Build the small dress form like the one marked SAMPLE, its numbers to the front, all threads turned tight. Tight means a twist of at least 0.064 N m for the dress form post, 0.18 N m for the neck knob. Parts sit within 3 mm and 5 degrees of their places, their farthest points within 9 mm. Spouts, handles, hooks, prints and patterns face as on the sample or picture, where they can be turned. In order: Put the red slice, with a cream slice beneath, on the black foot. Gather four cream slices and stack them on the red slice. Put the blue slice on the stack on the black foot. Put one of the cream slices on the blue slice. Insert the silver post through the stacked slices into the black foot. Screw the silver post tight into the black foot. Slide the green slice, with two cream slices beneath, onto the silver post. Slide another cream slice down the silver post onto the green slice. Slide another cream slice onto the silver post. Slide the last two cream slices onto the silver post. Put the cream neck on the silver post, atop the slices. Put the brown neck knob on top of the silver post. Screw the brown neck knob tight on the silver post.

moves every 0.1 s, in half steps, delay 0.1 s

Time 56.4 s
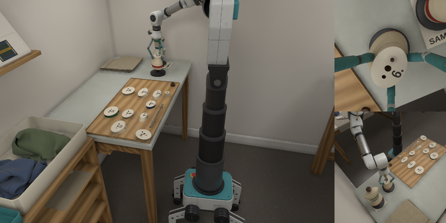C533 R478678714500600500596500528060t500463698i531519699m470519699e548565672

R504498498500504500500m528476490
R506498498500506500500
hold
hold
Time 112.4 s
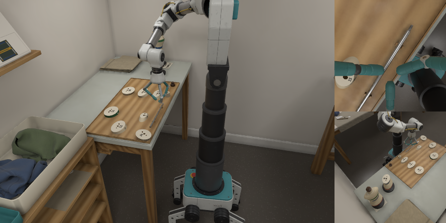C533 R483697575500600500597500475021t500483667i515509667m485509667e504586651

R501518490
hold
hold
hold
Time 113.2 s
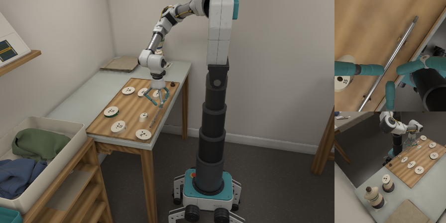C533 R483705574500600500596500474021t500483667i515509667m485509667e503590649

R502548500500500502500e501520492
R504540498e499516492
R502532498
R502522498
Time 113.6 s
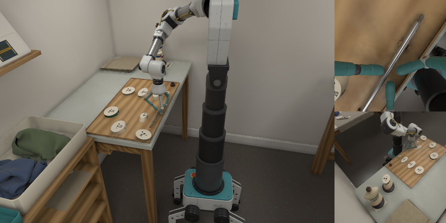C533 R483713574500600500596500474021t500483667i515509667m485509667e503594647

R500514498
hold
hold
Rt500501501i498499500m502499500
Rt500504501i496497500m504498500
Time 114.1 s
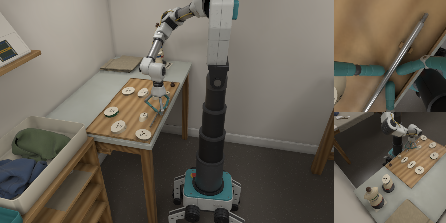C533 R483715574499600500596501474020t500484666i514509667m485509667e503595646

hold
R504500498t500504501i496497500m504497500
Rt500499501i496497500m504497500
Ri496497500m504497500
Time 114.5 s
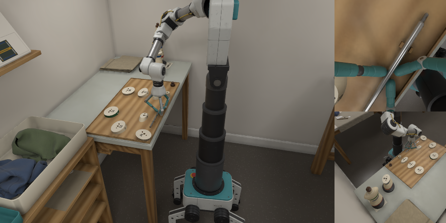C533 R483714574499600500596501474012t500487667i510507668m489507668e503594646

Ri496497500m504497500
Ri496497500m504497500
Ri496497500m504497500
Ri495497500m505497500
Ri495496499m505496499
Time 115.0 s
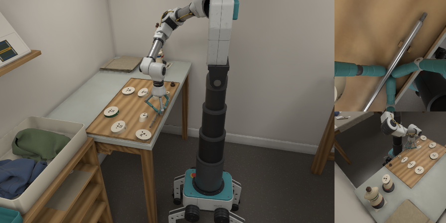C533 R483714574499600500596501474007t500485667i506505668m494505668e503595646

Rt500501499i498498498m502498498
Rt500504498i496496496m504496496
Rt500507496i493495494m507495494
Rt500507497i492494495m508494495
Rt500507497
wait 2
R500490500
R500478498
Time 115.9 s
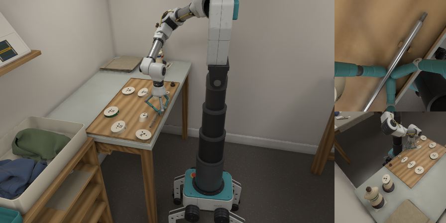C533 R483715574499600500596500474005t500487666i505504667m495504667e503595646

R500454498502500500500
R500430496504500498500
R502412498508500497500e491456515
R500400504510500497500e489450515
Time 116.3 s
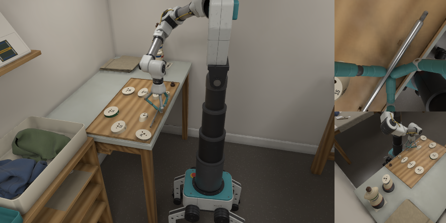C533 R483707574500600501596500474004t500487666i505504667m495504668e503590648

R502400526512500497500e500442524
R502406556516500495500
R502418588518498495500
R501428610520498495500
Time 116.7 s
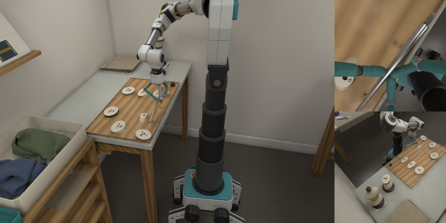C533 R483692580502600508596501474004t500487666i505504667m496504668e504581653

R500436622522498495500
R500440628522498493500e561442548
R498442628522498493500e563442546
R500442628522498495500
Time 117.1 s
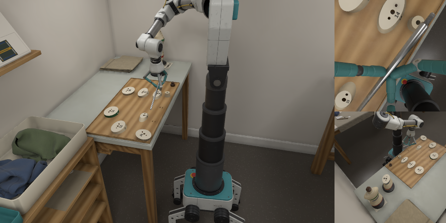C533 R483682601505598519597500475004t500487666i505504667m496504668e513572661

R498442628522498495500
R500440628522498495500
R500440628522498495500
R500442628522498495500
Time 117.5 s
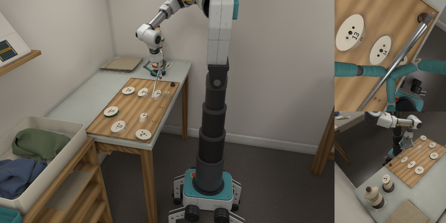C533 R483674620507595529597500476004t500487666i505504667m496504668e522566666

R500442628522498495500
R500442628524498494500e568472522
R498440628524498496500e563470518
R500442628524498496500
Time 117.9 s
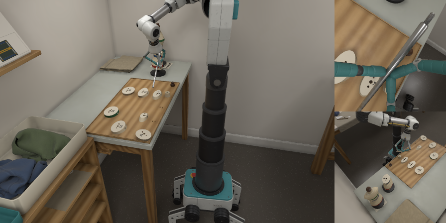C533 R482663646510590542597500477004t500487666i505504667m495504668e535560671

R500442628522498497500
R500440628522498495500
R500438628522498495500
R500438626522498495500
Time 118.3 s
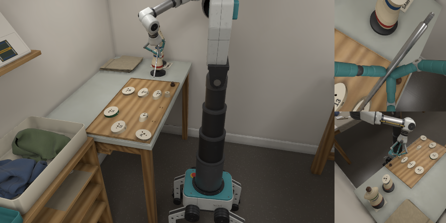C533 R482654668511584552598500479004t500487666i505504667m495504668e545557673

R500438626522498497500
R500438626522498497500
R500438628522496497500
R502438628524496496500
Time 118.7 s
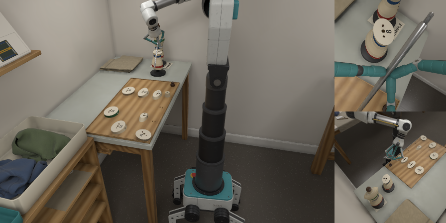C533 R482644690513577562598500480004t500487666i505504667m495504668e552557673

R502438628524498496500
R500438628522498497500
R500438626522498497500
R500442624522498497500
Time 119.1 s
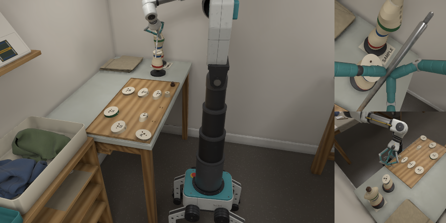C533 R482634712513569571598500481004t500487666i505504667m495504668e557556673

R503458606520498497500
R501474582516498497500
R501488550
hold
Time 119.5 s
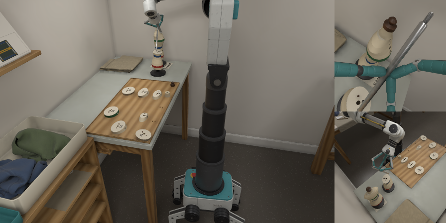C533 R482627730514562578598500482004t500487666i505504667m495504668e558556673

hold
hold
hold
R500510494508498499500
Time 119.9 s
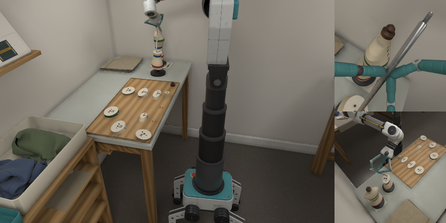C533 R482627732514560578598500482004t500487666i505504667m495504668e558556673

R497522492514498497500
R497528492514498497500
R497526492512500497500
R502518496e478498499
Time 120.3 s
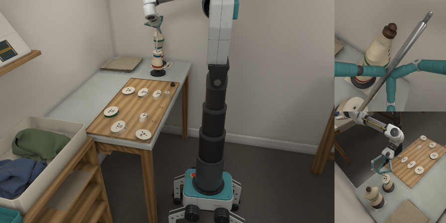C533 R481630732514556582599500483004t500487666i505504667m495504668e555557673

R504514496
R504506500
R504504502
R504502506
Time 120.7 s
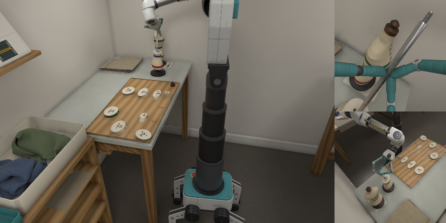C533 R481633732515553583599500483004t500487666i505504667m496504668e553557673

hold
R499496492510500497500
R498492474520500497500
R495490460526500496500
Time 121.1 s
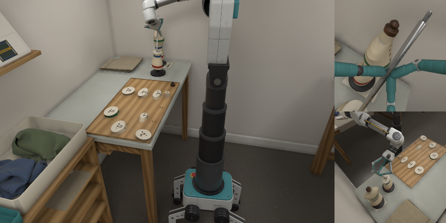C533 R481633733515551585599500483004t500487666i505504667m496504668e551557673

R493490454530500496500
R493492454530500494500e446504496
R493494454532500494500
R493496454532500494500
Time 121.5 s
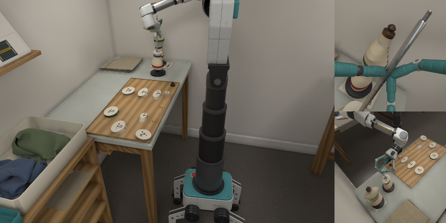C533 R480631727516537592599500483004t500487666i505504667m496504668e544558672

R495500456530500494500
R498504466522500495500
R499506478
R501510488
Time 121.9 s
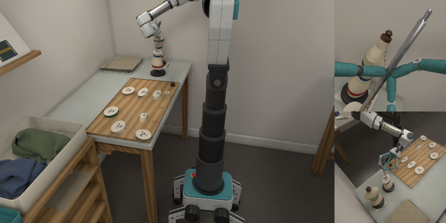C533 R479629721516524596599500483004t500487666i506504667m497504667e538559671

R501512492
R504512494
hold
Rt500503499i494496496m503496496
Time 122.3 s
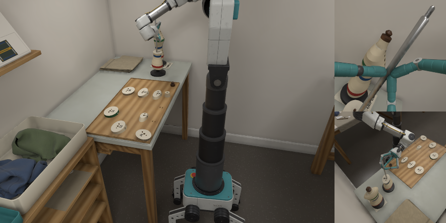C533 R479630719517522596599500483003t500488665i506504667m497504668e535559671

Rt500501501i495497497m501497497
R502504500t500502500m502496497
Ri494496496m503496496
R502492498t500504498i495497497
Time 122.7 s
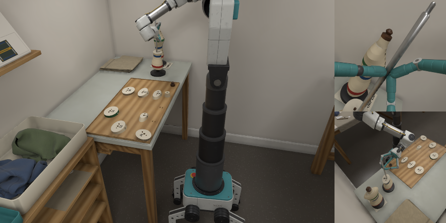C533 R479631720517522596599500483002t500488666i505502666m495502667e535560671

R502480496t500503499i494498498m506498497
R504470498t500499502i499501501m502501501
R504464502498500500500t500502503i498500502
R505468512490500503500m503500501
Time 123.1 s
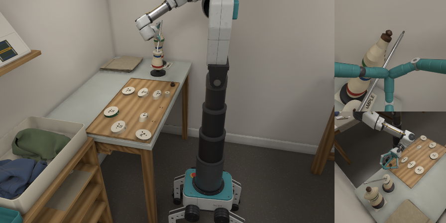C533 R479629720517522596599500483000t500490666i504501666m495501667e536559671

R506476524478500505500t500504501
R509486538468500506500t500506500
R510492531474500504500t500501499i498500499m503499498
R507494518484500503500t500503497i494498497m506497496
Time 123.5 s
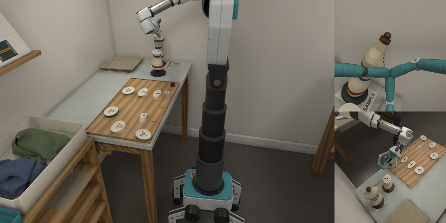C533 R480626724516533593598500483000t500494669i505502669m495503669e545557673

R502496504t500503497i494497497
hold
hold
hold
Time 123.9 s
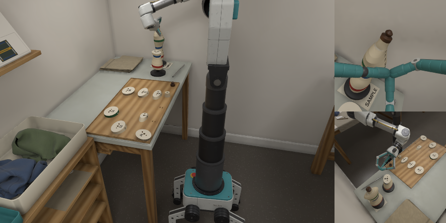C533 R480627726516538591599500483000t500493667i504502668m495502669e547557673

Rm505498497
Ri495498498
Ri496498498
Ri496497497
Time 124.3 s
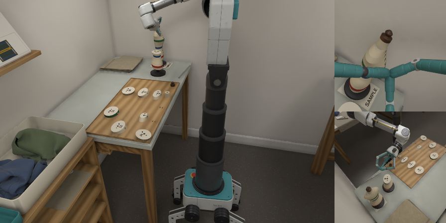C533 R480626726516538591599500483000t500493667i504502668m495502669e547557673

hold
hold
Rm504498497
hold
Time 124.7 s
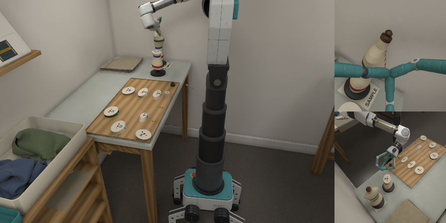C533 R480626726516538591599500483000t500493667i505502668m495502669e547557673

hold
hold
hold
hold
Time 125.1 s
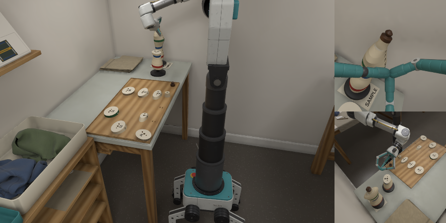C533 R480626726516538591599500483000t500493667i504502668m495502668e547557673

hold
Ri497498497
hold
Ri497498498
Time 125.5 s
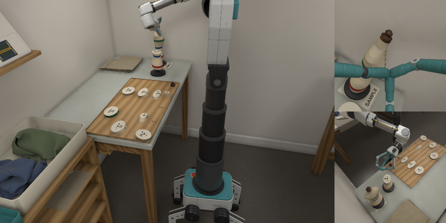C533 R480627726516538591599500483000t500493667i505502668m495502668e547557673

hold
Rm503498497
hold
hold
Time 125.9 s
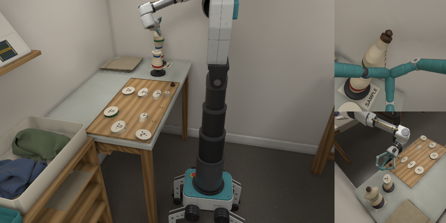C533 R480626726516538591599500483000t500493667i505502668m495502668e547557673

Rm503497498
hold
hold
hold
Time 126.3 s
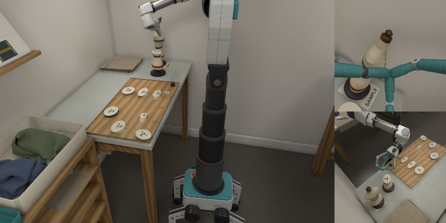C533 R480626726516538591599500483000t500493667i505502667m495502668e547557673

hold
hold
hold
hold
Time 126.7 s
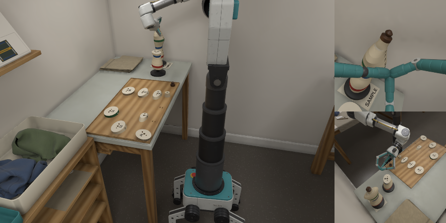C533 R480626726516538591599500483000t500493667i505502667m495502668e547557673

hold
hold
hold
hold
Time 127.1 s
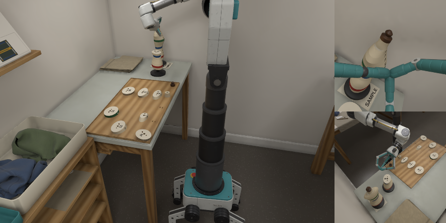C533 R480626726516538591599500483000t500493667i505502667m495502668e547557673

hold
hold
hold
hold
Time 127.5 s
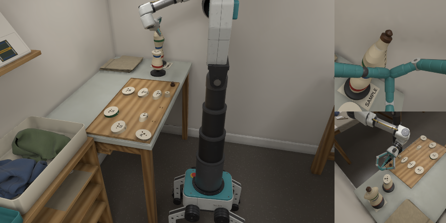C533 R480626726516538591599500483000t500493667i505502667m495502668e547557673

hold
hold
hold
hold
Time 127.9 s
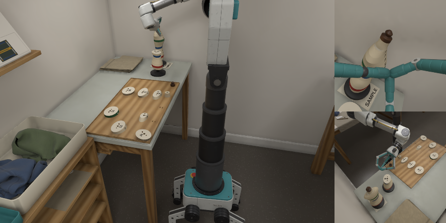C533 R480626726516538591599500483000t500493667i505502667m495502668e547557673

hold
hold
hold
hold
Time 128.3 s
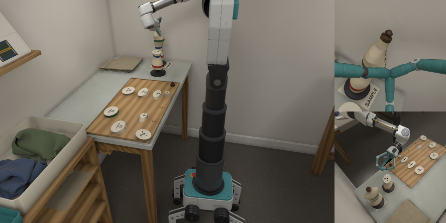C533 R480626726516538591599500483000t500493667i505502667m495502668e547557673

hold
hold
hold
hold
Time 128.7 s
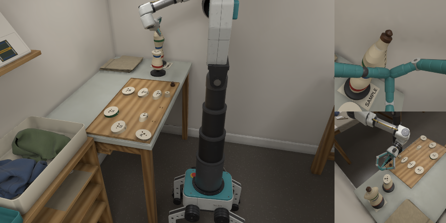C533 R480626726516538591599500483000t500493667i505502667m495502668e547557673

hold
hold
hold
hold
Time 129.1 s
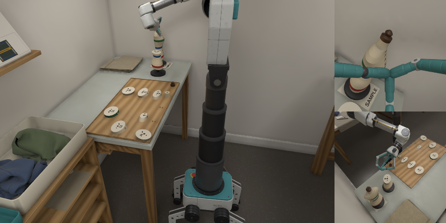C533 R480626726516538591599500483000t500493667i505502667m495502668e547557673

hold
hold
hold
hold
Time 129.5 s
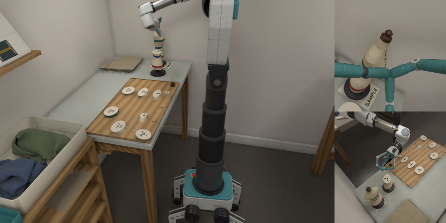C533 R480626726516538591599500483000t500493667i505502667m495502668e547557673

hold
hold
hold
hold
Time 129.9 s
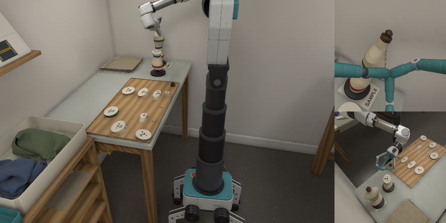C533 R480627726516538591599500483000t500493667i505502667m495502668e547557673

R501498492490496501500
R499500488480492503500
R499502482470488504500
R499506480462484505500
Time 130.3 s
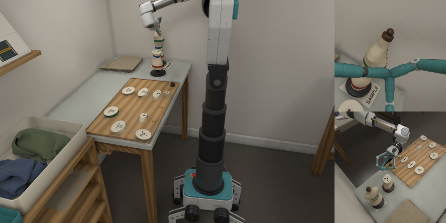C533 R479627725514544589599499485000t500493667i505502667m495502668e551556673

R497506478458482505500
R495508478456482505500t500502498
R495508478454482503500
R495508478454482503500
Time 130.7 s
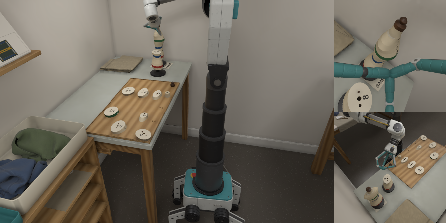C533 R478630721504563577600499495000t500493667i505502667m495502668e561556673

R495508480454482501500
R495508480454482501500t500503499
R493508480456482499500
R493508480456482497500
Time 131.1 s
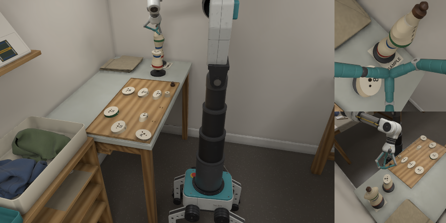C533 R476634717498581558600499505000t500493667i505502667m495502668e567557673

R491510481456482497500
R491510483456482495500
R491510483456482495500
R491512483455480493500
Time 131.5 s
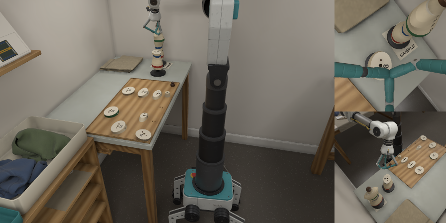C533 R475637713496593536599499515000t500493667i505502667m495502668e566556673

R491512481455480493500
R491514483457482491500
R491510483461484493500
R491508487470488494500
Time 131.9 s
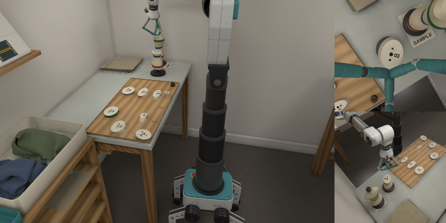C533 R473640708498599512597499526000t500493667i505502667m495502668e559556673

R495504488480492495500
R499500492
Rm504498498
hold
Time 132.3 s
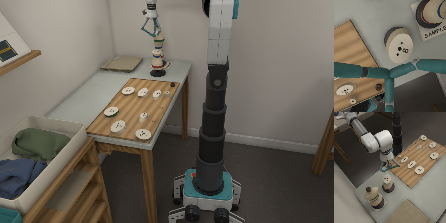C533 R472641706500600500595500530000t500493667i505502667m495502668e555556673

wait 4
R504496498
hold
hold
Rt500499503i500500503m501499502
Rt500481519i517509520m484509519
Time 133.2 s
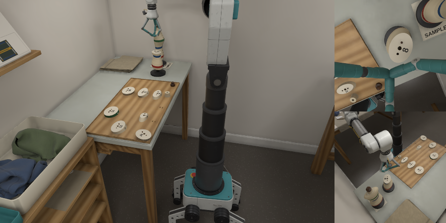C533 R472641707500600500595500530000t500493668i505502668m495502669e555556673

Rt500446532i547527533m453527532
Rt500423526i563537527m437536527
Rt500437510i554532510m446532511
Rt500468499i528517499m472517499
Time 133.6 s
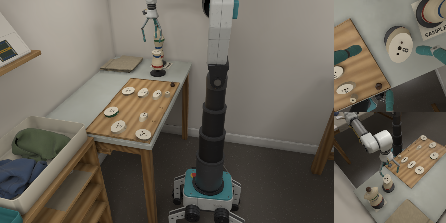C533 R472641707500600500595500530151t500413701i570539703m431538703e555556673

Rt500490498i515509497m485510497
hold
hold
R504504500t500506500i495497500m506497500
